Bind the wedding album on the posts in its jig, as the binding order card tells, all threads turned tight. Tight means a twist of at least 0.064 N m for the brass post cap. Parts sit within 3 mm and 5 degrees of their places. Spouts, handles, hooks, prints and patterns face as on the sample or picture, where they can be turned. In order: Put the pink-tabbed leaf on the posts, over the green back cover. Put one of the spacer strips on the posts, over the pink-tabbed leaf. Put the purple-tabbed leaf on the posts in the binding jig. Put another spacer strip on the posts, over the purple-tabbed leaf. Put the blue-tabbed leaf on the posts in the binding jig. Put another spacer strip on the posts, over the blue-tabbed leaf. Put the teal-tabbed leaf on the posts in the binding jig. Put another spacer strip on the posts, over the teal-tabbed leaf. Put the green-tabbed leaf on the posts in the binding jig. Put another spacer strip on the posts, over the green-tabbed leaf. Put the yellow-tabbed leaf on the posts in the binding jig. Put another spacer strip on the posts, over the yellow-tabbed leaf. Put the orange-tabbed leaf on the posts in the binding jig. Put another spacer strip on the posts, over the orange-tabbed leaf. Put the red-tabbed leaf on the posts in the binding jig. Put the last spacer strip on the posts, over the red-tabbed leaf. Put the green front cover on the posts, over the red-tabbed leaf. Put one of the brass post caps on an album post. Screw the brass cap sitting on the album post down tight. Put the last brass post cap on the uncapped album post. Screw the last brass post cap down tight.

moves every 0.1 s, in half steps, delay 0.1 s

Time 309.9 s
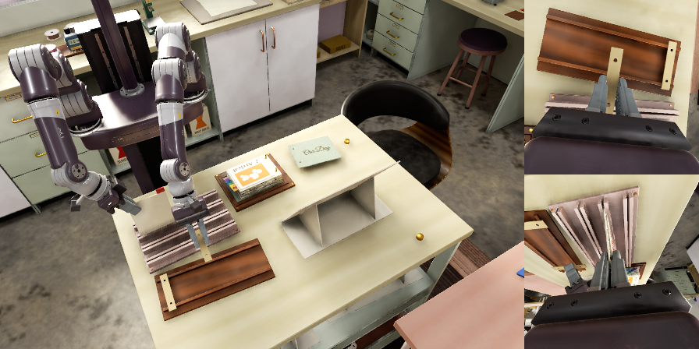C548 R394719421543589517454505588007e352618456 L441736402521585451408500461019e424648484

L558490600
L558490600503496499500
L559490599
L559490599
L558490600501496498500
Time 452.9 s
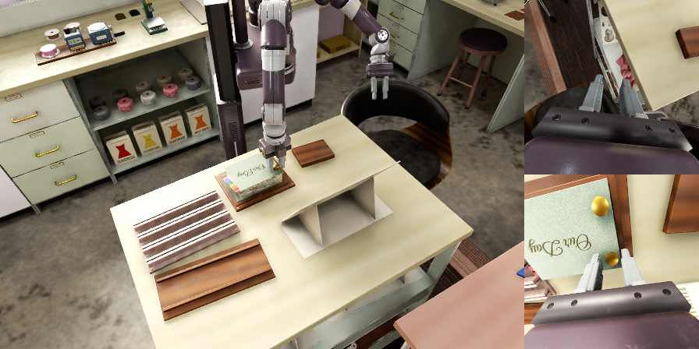C548 R497737473500600499578500563034e500626518 L600730554497574433400500504030e553653628

R499498502500386500500
R499498502500384500500
R499498502500386500500
R499498502500386500500
R499498502500386500500
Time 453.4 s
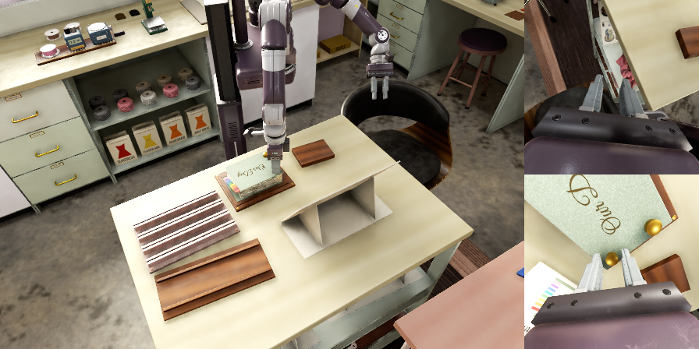C548 R497737473500600500486500599034e500626518 L600730554497574433400500504030e553653628

R499498502501386498500
R497498501501386498500
R497498501498386499500
R499498502498394499500
R498498504500432500500
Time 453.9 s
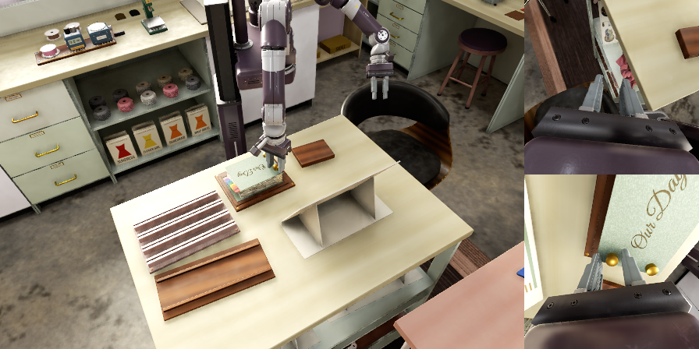C548 R497737473500600500413500549034e500626518 L600730554497574433400500504030e553653628

R499498502500472500500
hold
hold
R499498502500506500481
R498498504500518500500
